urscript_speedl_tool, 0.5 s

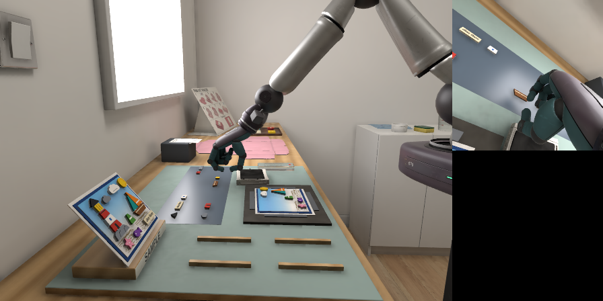R -2 254 853, -1 100 0, -99 -1 13, 6, tips 18 31 106, 18 61 107, 6 44 74, -10 40 65, -21 39 59. Base. Camera 1123, 0 22 98, 100 2 0

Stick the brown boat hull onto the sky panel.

speedl(in_tool([-0.009, 0.020, 0.011, 0.00, 0.00, 0.00]), a=5)
rq_move(240)
set_thumb([0.000, 0.000, 0.000])
set_index([0.001, 0.001, -0.001])
set_middle([0.002, 0.000, 0.001])
set_ring([0.002, 0.000, 0.000])
set_little([-0.001, 0.000, 0.000])
set_base([0.000, 0.000, 0.000])
